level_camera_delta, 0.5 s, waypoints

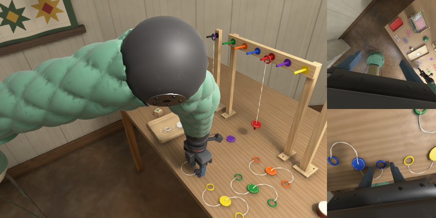R 57 753 582, 0 100 0, 52 0 -85, 46. L -489 175 1183, 0 100 0, 94 0 -35, 110. Camera 781, -6 61 79, 99 10 0

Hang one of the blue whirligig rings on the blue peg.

R500514500500500500500 L499500500500500500500
